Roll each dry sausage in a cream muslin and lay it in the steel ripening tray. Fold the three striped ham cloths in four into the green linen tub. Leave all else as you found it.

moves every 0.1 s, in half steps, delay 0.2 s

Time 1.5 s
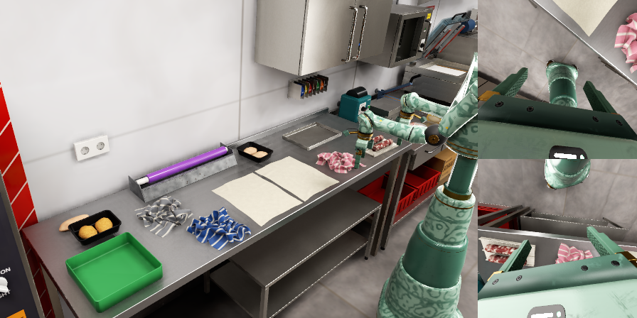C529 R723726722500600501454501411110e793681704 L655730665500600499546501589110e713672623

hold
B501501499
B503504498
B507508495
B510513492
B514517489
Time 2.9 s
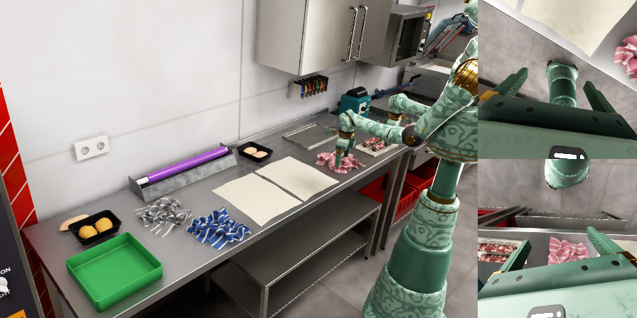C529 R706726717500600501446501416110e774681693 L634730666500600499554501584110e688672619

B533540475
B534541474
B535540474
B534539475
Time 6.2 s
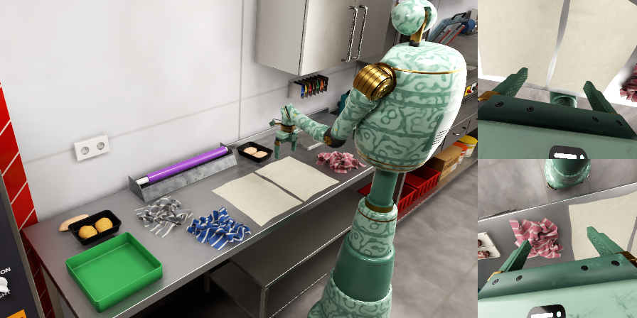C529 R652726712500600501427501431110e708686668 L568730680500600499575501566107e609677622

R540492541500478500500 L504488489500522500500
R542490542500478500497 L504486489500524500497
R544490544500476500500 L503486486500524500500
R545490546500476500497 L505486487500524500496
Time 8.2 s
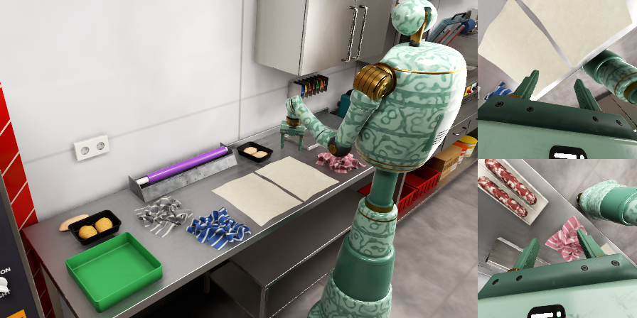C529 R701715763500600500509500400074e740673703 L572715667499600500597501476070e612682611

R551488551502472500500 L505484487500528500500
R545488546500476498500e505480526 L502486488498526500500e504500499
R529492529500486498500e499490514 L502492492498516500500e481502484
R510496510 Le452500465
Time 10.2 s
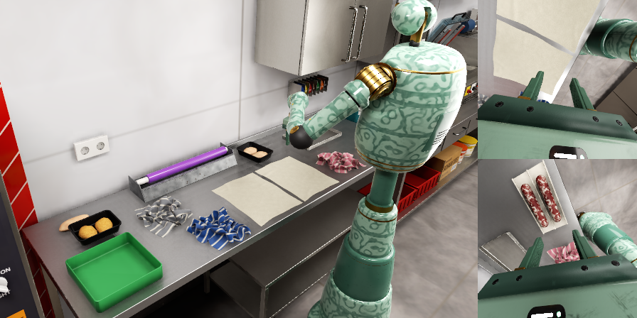C529 R724710787500600500549500413058e744662717 L573708660500600500578500437052e568662588

R532492531502484500500 L502490490500518500500
R519496518
R505498505500498500497 L500498498500504500497
R498498500500500500497
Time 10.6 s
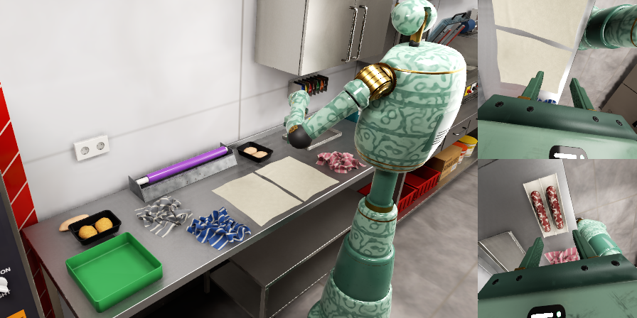C529 R731708795500600500561500420058e744657723 L574706658500600500568500426052e566660586

R498498498500500500497 L500500500
R500500498500500500497
R502500498500500500497
R500500500500500500497
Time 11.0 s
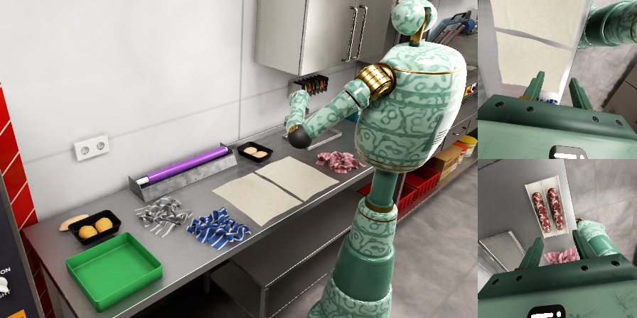C529 R732707795500600500561500421058e743656724 L574705658500600500566500425049e566660586

hold
hold
hold
hold
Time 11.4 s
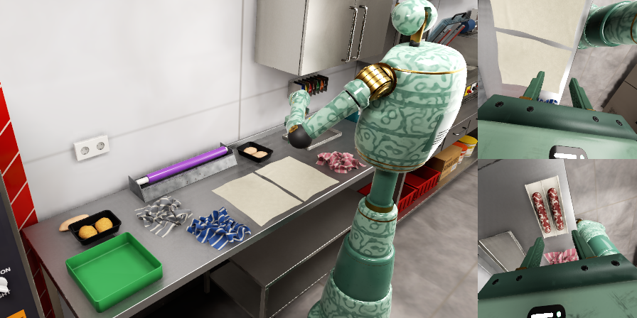C529 R732708795500600500562500421055e743656724 L574705658500600500566500425049e566660587

hold
R500502500 L500502498
R500512500e506508499 L500512500e486496499
R500522500e510516500 L500524500e478498499
R500534498e514528501 L498534500e476508499
R502542500e514532501 L500542500e482520498
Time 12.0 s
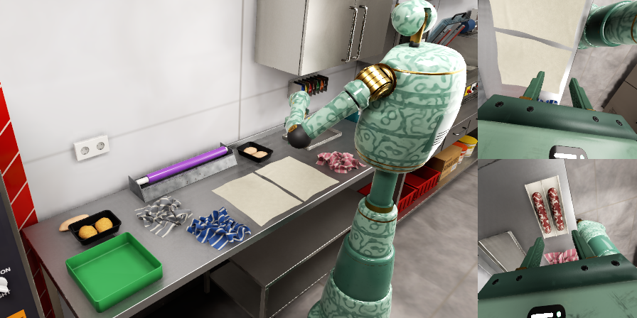C529 R732710795500600500562500421055e744657724 L574707658499600500566500425049e566660586

R502552500e510538500 L500552498e486528499
R500554500e508538502 L500554498e490532500
R500550498e508538500 L500550500e490532500
R500546498e508538500 L500544500e492532500
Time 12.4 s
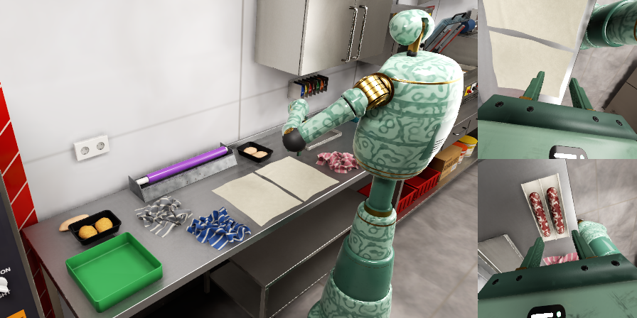C529 R732719795500600500562500421055e746663724 L574717658500600500566500425049e562664587

R500544500e506538501 L500544498500498500500e492534500
R500544500e506538501 L500544498e492534500
R502540500e508538502 L500540500e494534501
R500542500e508538500 L500540500e494534501
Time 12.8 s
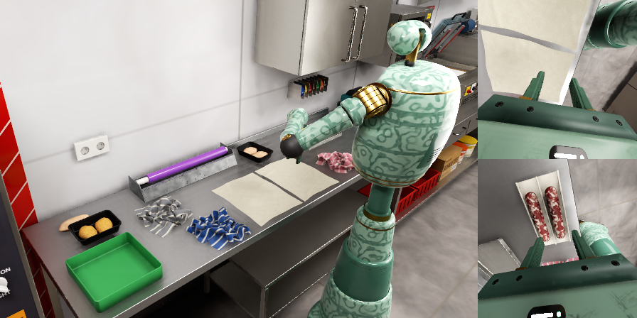C529 R732729795500600499561500421055e747671725 L574727658500600500567500426049e560671587

R500542500e506538501 L500544500e494536501
R500542500e506538501 L500544500e494536501
R500542498e506538501 L500542500e494536501
R500546498e506538501 L500544498e494536501
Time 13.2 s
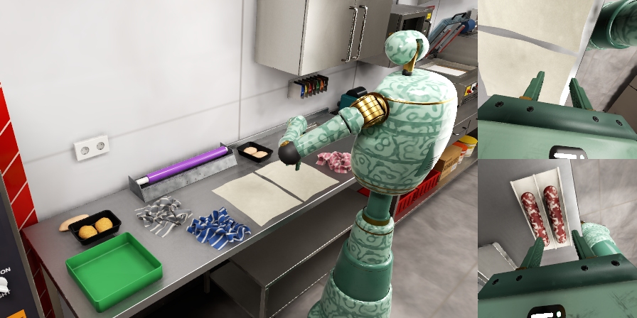C529 R732738795500600500562500421055e748679725 L574736658500600500567500426049e558678587

R500544500e506536501 L500544498e494534501
R500540500e508534502 L500542500e494534501
R500540498e508536502 L500540500e493534503
R502542500e508534502 L500542500e492534500
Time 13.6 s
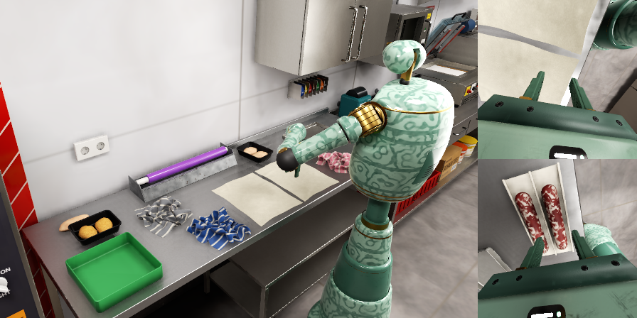C529 R732748795500600500562500421055e750687725 L574745658500600500567500426049e557686587

R500540500e510532502 L500540498e491532502
R500532500e514530503 L500532500e489528502
R500518500e512516502 L500518500e489516502
Re508502502 Le494502501
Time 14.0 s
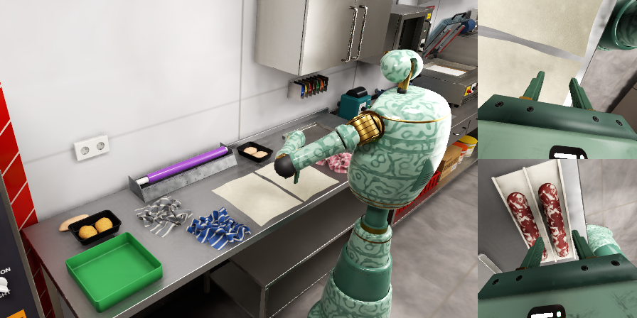C529 R732755795500600499562500421055e751694726 L574753658500600500567500426049e556693588

hold
hold
hold
hold
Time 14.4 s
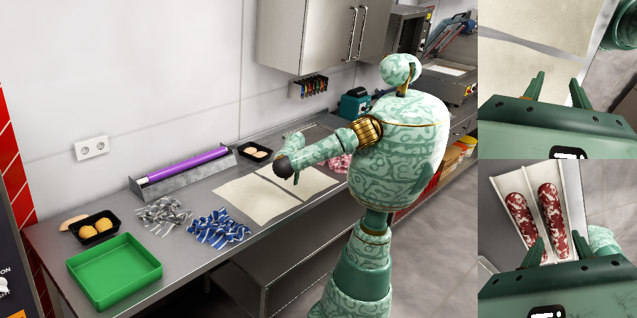C529 R732757795500600500562500421055e753695726 L574755658500600500567500426049e554694588

hold
R500504498
R500510498
R500512500
R500512500
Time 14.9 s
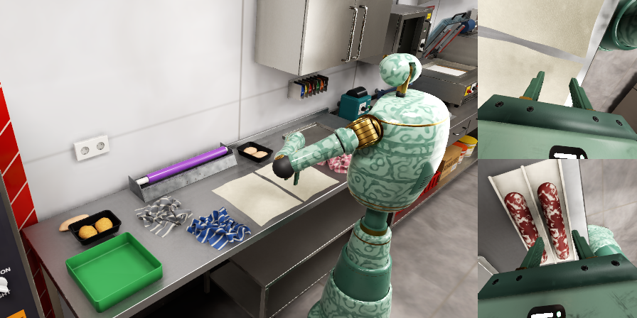C529 R732758795500600500562500421055e753696726 L574755658500600500567500426049e554694588

R500512500
R500512500
R500510500
R500512498
